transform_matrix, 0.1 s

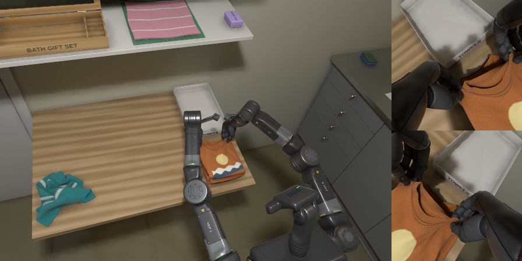R 701 -37 77, -39 16 -91, 92 11 -37, 0, tips 16 43 122, 21 58 125, 4 58 124, -12 54 121, -28 56 109. L 722 98 77, -40 -11 -91, -90 23 37, 0, tips 16 -43 124, 22 -55 125, 4 -50 125, -13 -47 122, -27 -49 109. Base. Camera -48 537 1244, 56 -30 -77, -36 -93 9
right matrix: -0.042 0.920 -0.389 0.701 0.980 0.114 0.164 -0.037 0.195 -0.374 -0.907 0.077; gripper: 0.000; thumb: 0.016 0.043 0.122; index: 0.021 0.058 0.125; middle: 0.004 0.058 0.124; ring: -0.012 0.054 0.121; little: -0.028 0.056 0.109
left matrix: -0.164 -0.900 -0.403 0.722 -0.967 0.228 -0.115 0.098 0.195 0.371 -0.908 0.077; gripper: 0.000; thumb: 0.016 -0.043 0.124; index: 0.022 -0.055 0.125; middle: 0.004 -0.050 0.125; ring: -0.013 -0.047 0.122; little: -0.027 -0.049 0.109
base: 0.000 0.000 0.000

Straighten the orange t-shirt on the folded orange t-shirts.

right matrix: -0.041 0.915 -0.401 0.702 0.979 0.117 0.166 -0.036 0.199 -0.386 -0.901 0.074; thumb: 0.017 0.053 0.118; index: 0.021 0.051 0.122; middle: 0.004 0.056 0.123
left matrix: -0.161 -0.894 -0.418 0.724 -0.967 0.227 -0.112 0.098 0.195 0.386 -0.901 0.074; thumb: 0.017 -0.059 0.117; index: 0.020 -0.046 0.122; middle: 0.004 -0.045 0.123; ring: -0.013 -0.048 0.122; little: -0.027 -0.050 0.109
